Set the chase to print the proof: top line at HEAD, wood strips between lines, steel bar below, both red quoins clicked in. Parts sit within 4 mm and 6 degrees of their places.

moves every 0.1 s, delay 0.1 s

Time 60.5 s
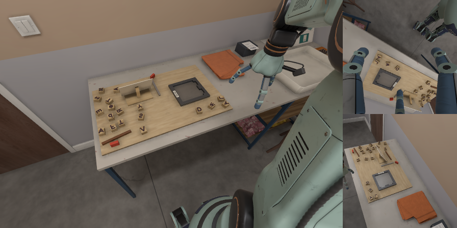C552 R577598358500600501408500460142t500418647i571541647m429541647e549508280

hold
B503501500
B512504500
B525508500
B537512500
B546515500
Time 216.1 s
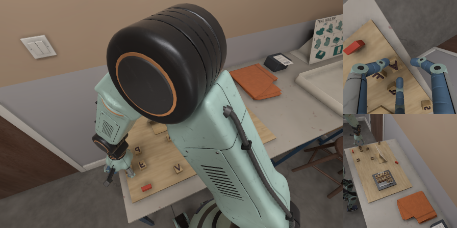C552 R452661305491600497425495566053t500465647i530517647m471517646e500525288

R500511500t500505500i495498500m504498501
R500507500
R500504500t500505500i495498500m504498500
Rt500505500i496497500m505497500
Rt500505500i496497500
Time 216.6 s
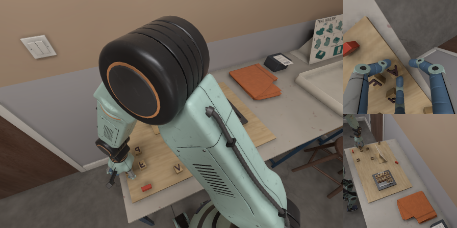C552 R452666305491600497425495566044t500470647i526515647m474515647e497528290

Rt500503499i497498499m504498499
Rt500505498i494497498m507495497
Rt500504498
Rt500506498i495497498m507493497
R501499500t500506498
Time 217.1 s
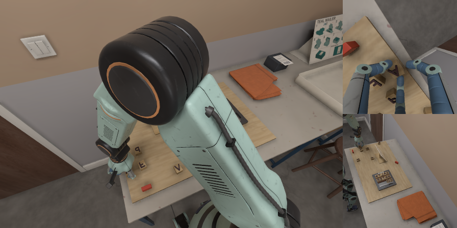C552 R452666305491600497425495566036t500473646i520512645m477515646e497528290

R501492501
R504484502500498500500
R515480509500494499500
R528479517501490499500
R540482525501485499500
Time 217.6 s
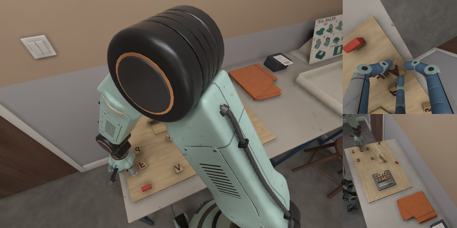C552 R455661307491600497423495563033t500473646i517510644m478515646e502524289

R549487530500482499500
R553492532500481499500m505492498
R555494533501480498500
R556495533501480498500
R555496533501480498500
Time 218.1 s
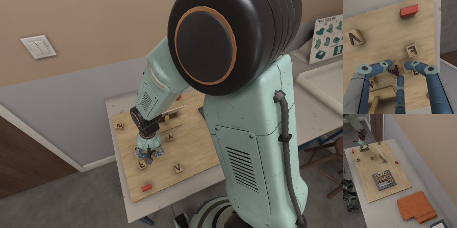C552 R481654323493600496406495535033t500473646i517510644m478515647e518518293

R555497534501480498500
R554498534501480498500
R554499534501480498500
R556499534500479498500
R555500534500480498500
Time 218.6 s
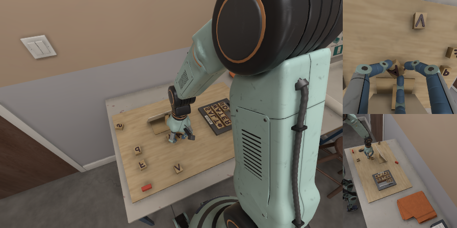C552 R511652341497600495400497498033t500473646i517510644m477514647e531517299

R556500535500480498500
R556501534500480498500m504491497
R556501535500479499500
R556502534500479499500
R556502534499479498500
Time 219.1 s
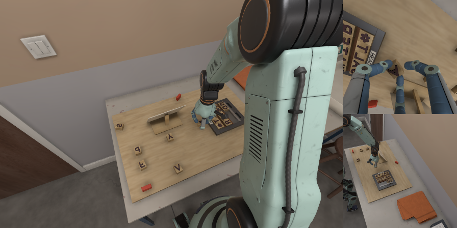C552 R540652359500600494408498461034t500473646i517510644m477514647e542521308

R555503535499480498500
R554504534500481499500
R550504531500482499500
R543505527499484499500
R535507522499487499500
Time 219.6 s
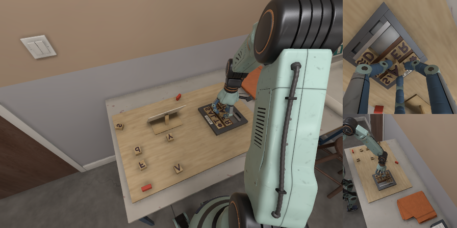C552 R570653376503600493428498431034t500473646i517510644m476513647e554530319

R527508517500490499500
R516508510501494499500
R507508504501497499500
R502505502
hold
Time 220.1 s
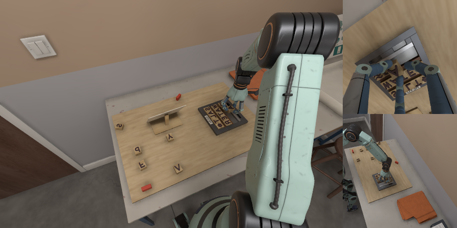C552 R582657384505600493440498420034t500473646i517510644m476513647e560538325

hold
hold
hold
R499505499500500499500
R499509499501500497500
R498510499502500496500
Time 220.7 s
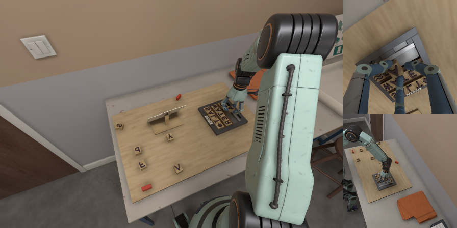C552 R582658384506600494440499420034t500473646i517510644m476513647e560538325

R498509499502500496500
R499505499
R499502500
R499501500
R498501500m506493497
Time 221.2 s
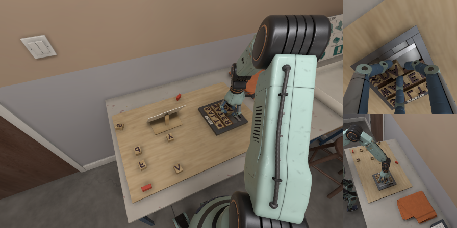C552 R582662383511599496440503420034t500473646i517510644m476513647e559539326

R499502501499500502500
R501503502498500505500
R502504503497500507500
R503503503497500508500
R502502502
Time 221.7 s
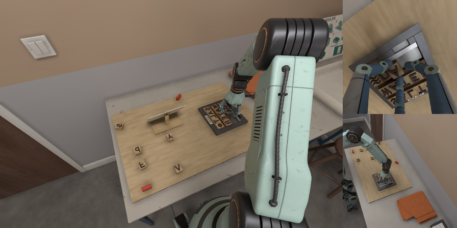C552 R582664384505600493440498420034t500473646i517510644m476514647e561541328

R501500501499500502500
hold
hold
Rt500504499m504494498
Rt500501500m501498500
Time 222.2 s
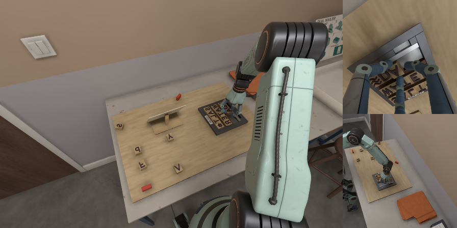C552 R582664385501600491441493420034t500473646i517510644m477514647e563543329

R501499500t500499500i501501500m499501500
Rt500497500i503502500m497501500
R500500501t500496499i504502500m497501499
Rt500497500
Rt500499500i505503501
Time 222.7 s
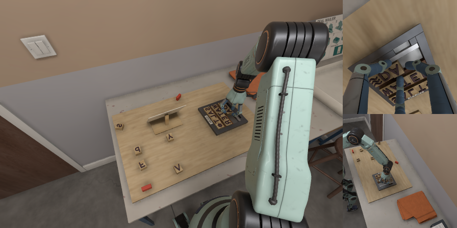C552 R582664385501600491441493420039t500470646i519511644m474515647e563543329

R500497499500501500500i505503502m499500500
R499491499i505503502
R495484497500504500500t500497500i506504501m497501500
R487480493501513499500i505503501
R478481488502522497500
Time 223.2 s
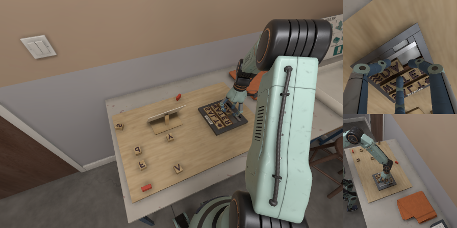C552 R581660384500600491438493422046t500468646i526515646m473516646e562540327

R468484484502530496500
R462489481502536496500
R459492479502539497500
R460495478502539497500
R459496478503540497500
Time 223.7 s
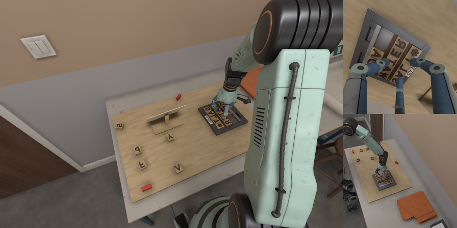C552 R564652375502600495405501468052t500466646i529517646m470517646e552529318

R459497478503541498500
R459498479503540498500
R459499479503540498500
R460500479503540499500
R460500478503540499500
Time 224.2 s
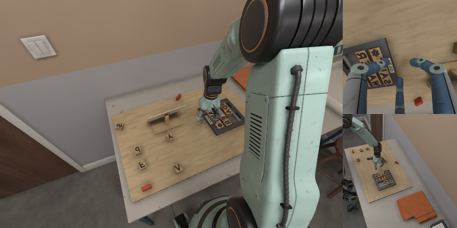C552 R542651364505600498409505542052t500466646i529517646m470517646e541522309

R459501478504541499500
R459502478504541499500
R460502479504539500500
R462503481504537501500
R466504482504534501500
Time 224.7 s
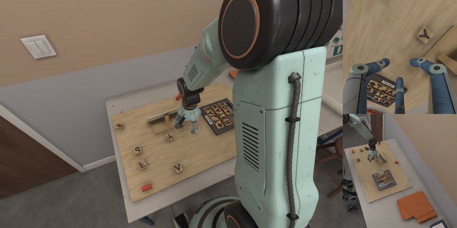C552 R520652352507600502461501592052t500466646i529517646m470517646e532519302

R472505485503529500500
R478507488502523500500
R484509492502516501500
R492509496501509501500
R497507498
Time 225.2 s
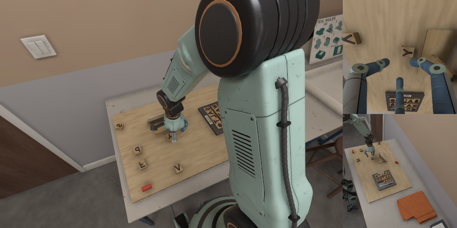C552 R505655345508600504509495599052t500466646i529517646m470517646e525520300

hold
hold
R500500500
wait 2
R499502504
R497505508
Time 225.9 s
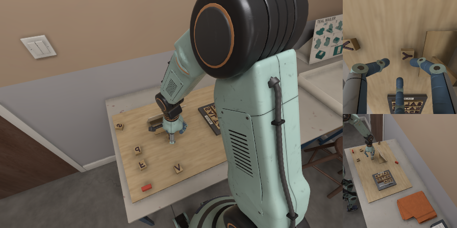C552 R504657344507600504512496599052t500466646i529517646m470517646e523521301

R496509510
R496510510
R497512508
R498512505
R500511501
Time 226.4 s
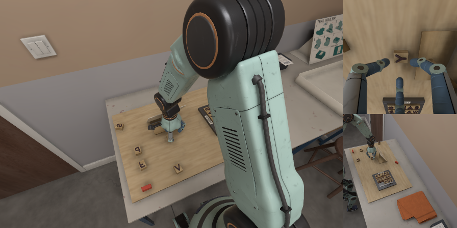C552 R503661349507600503512496599052t500466646i529517646m470517646e521525306

R500510500t500505500i496498500m504498500
R500508500
R500505500i496498500
R500502500t500505500i496497500m504498500
Ri496497500m504498500
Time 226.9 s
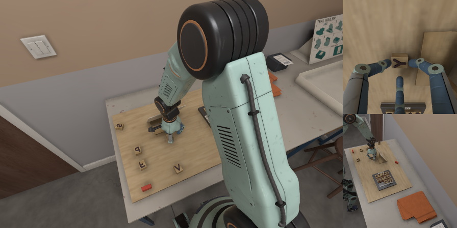C552 R503666349507600504512496599044t500470646i526515646m474515646e519528309

Rt500499500i500499500
Rt500502499i497498499m502499499
Rt500505498i493496497m505497498
Rt500506498
R500499500t500506499i494495498
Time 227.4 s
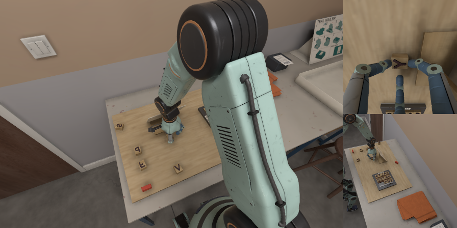C552 R502666349507600504512496599038t500472646i524515646m478513646e519528310

R501493497500501500500
R505485495500502500500
R516479495500506500500t500505498i496493498
R528476497500513501500
R541479504500521501500
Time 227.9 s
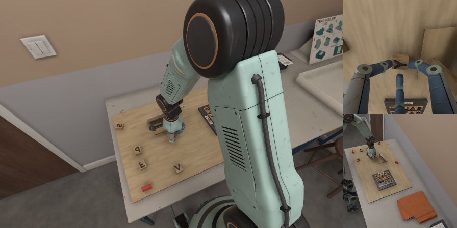C552 R506661348507600503516495599035t500473647i522515646m481511644e523524306

R551485511500527501500
R556491516500530500500
R557494519501531500500
R557496521501532500500
R556497521500531499500
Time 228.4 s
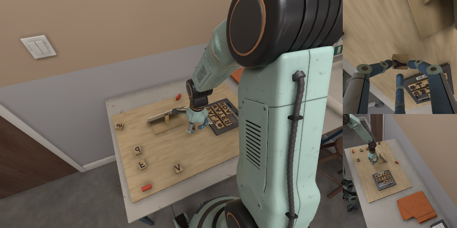C552 R532653354506600501561496579035t500473646i523515646m481511644e537519304

R556499523500531499500
R555500524500532499500i496492498
R554502524500531499500
R553503524500530498500
R548504522500527498500
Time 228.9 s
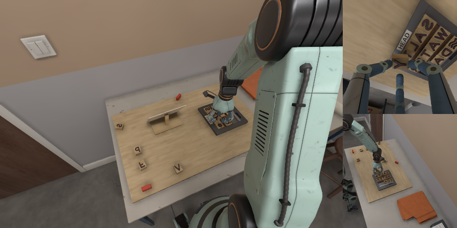C552 R563653366505600497595496531035t500473646i523514646m481511644e550524312

R543505520500524498500
R534507517501520498500
R525509512501515499500
R514509507500508499500
R506508503500503499500
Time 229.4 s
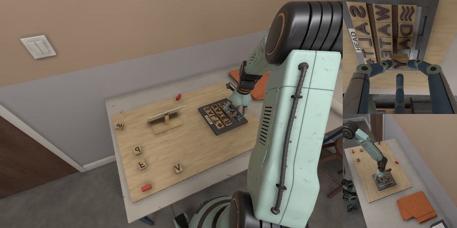C552 R584656375505600495599495490035t500473646i523514647m481511644e561532320

R501505501
hold
hold
R500500500
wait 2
R500504501500499498500
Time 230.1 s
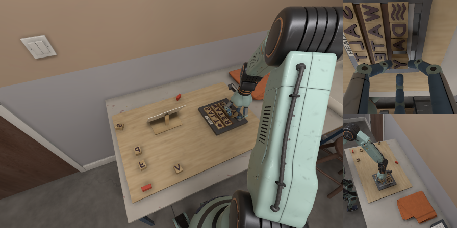C552 R586658376505600495599494487035t500473646i523514647m481511644e562534322

R500508501501498496500
R499509501501498495500
R498508500501499495500
R498505499
R498502499
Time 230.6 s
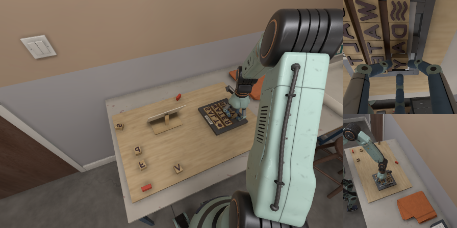C552 R585662376512599496599488489035t500473646i523514647m481511644e560535323

hold
R498501500
R499502501499500503500
R500504502498500505500
R503504503497500507500
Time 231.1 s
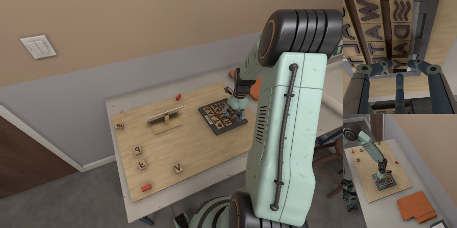C552 R585663376511599495599488489035t500473646i523514647m481511644e560536324

R503504503497500508500
R502502502498500505500
R501501501499500502500
R500500500
hold
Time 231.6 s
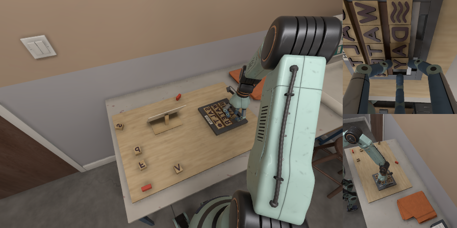C552 R585664377502600491599498490035t500473646i523514647m481511644e564539326

Rt500504499i497494498
R501499500t500501500i499498500
R501498500t500499500i501501500m499501500
Rt500497500i503502500m497502500
hold
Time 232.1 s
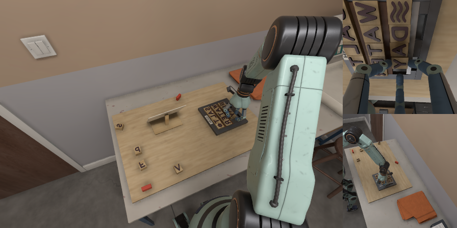C552 R585664377501600491599498490037t500471647i525515647m481511644e564539326

Rt500498500
Rm496502501
R500499501i501500500m495503502
R499493503
R497486506t500496500i503501500m494503501
R491480513500501500500
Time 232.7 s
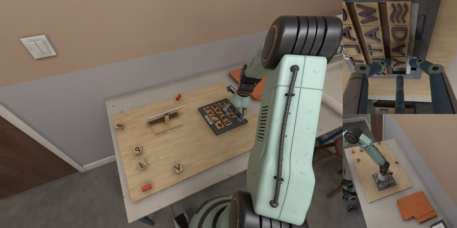C552 R585662378501600491599498490045t500469647i527516647m475515646e564539325

R482477522499502500500
R468479527499503500500m498501500
R456482528499505500500
R447486526498506500500
R442490522498506500500
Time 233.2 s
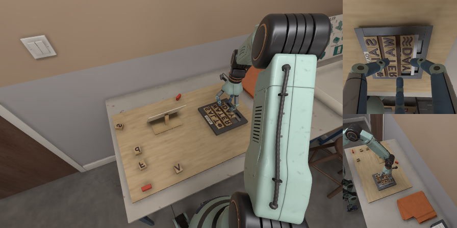C552 R572651389501600490599497485053t500465647i530517647m470517646e557538326

R440492516498506500500
R439493512498506501500
R440496508498506501500
R439497506498507500500
R439497503498507500500
